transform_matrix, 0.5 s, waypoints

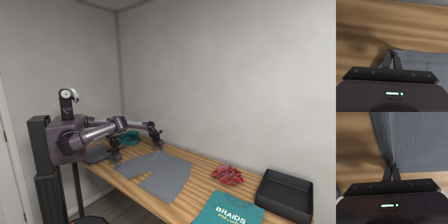R 337 50 15, 0 1 -100, 49 -87 0, 4. L 760 155 53, 43 24 -87, 49 -87 1, 8. Base. Camera 280 -1271 779, 35 91 -24, 93 -36 0
right matrix: 0.873 0.489 0.002 0.337 0.488 -0.873 0.006 0.050 0.005 -0.004 -1.000 0.015; gripper: 0.004
left matrix: 0.758 0.488 0.434 0.760 0.427 -0.873 0.236 0.155 0.494 0.007 -0.870 0.053; gripper: 0.008
base: 0.000 0.000 0.000

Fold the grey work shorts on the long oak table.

right matrix: 0.875 0.484 0.001 0.337 0.484 -0.875 0.001 0.046 0.002 -0.001 -1.000 0.015; gripper: 0.001
left matrix: 0.758 0.487 0.434 0.760 0.427 -0.873 0.236 0.155 0.494 0.007 -0.869 0.052; gripper: 0.007
